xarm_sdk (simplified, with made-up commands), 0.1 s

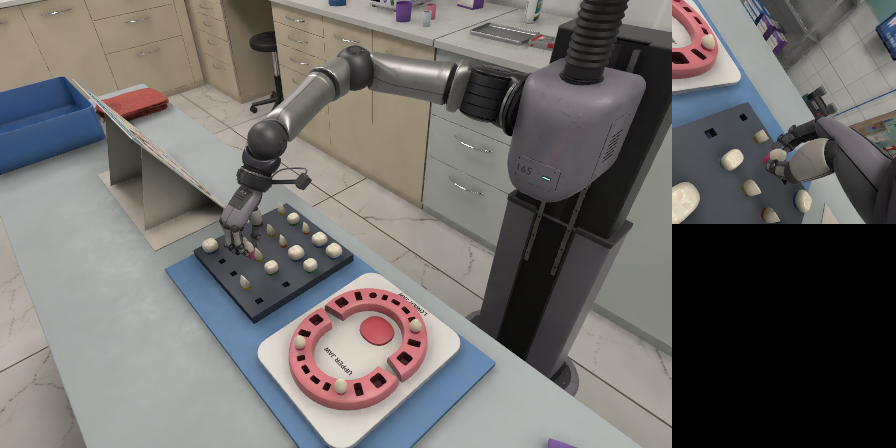R 591 -289 93, 0 0 -100, 98 18 0, 12, tips 13 27 105, 20 51 106, 6 52 105, -8 34 52. Base. Camera 837 300 645, -47 -61 -64, -76 64 -5
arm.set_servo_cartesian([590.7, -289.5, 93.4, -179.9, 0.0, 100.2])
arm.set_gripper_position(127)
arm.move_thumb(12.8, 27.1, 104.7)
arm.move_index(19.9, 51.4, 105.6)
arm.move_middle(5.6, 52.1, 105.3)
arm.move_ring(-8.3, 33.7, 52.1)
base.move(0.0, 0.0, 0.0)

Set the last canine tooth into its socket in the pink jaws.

arm.set_servo_cartesian([554.9, -226.6, 94.5, -179.9, -0.1, 109.2])
arm.set_gripper_position(0)
arm.move_thumb(13.8, 38.4, 101.5)
arm.move_index(19.0, 45.7, 103.8)
arm.move_middle(4.6, 46.1, 102.3)
arm.move_ring(-8.3, 33.8, 50.9)
base.move(-0.2, -0.1, 0.0)
